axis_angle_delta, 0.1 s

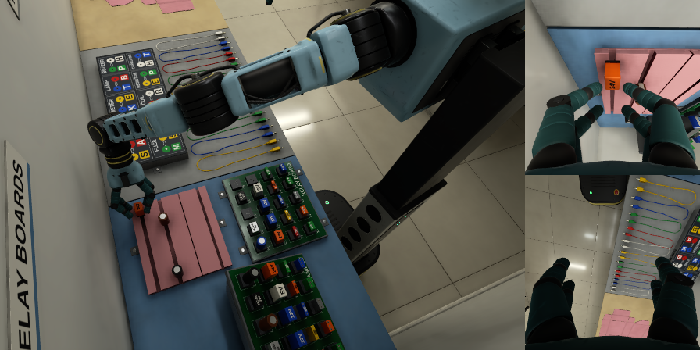R 460 84 1183, 0 0 -100, 0 100 0, 112, tips 19 -66 131, 19 66 131, -19 66 131, -19 -66 131. L 230 668 868, -49 10 -87, -21 -98 0, 26, tips 19 21 131, 19 -21 131, -19 -21 131, -19 21 131. Base. Camera -224 670 1684, 39 -36 -85, -55 -83 10

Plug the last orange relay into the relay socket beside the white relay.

right position: 0.0 0.0 0.0
left position: 0.1 0.1 -1.0; rotation: 0.54 -0.38 -0.75 0.1; thumb: 0.0 -0.1 0.0; index: 0.0 0.0 0.0; middle: 0.0 0.0 0.0; ring: 0.0 0.0 0.0
base: 0.0 0.0 0.0
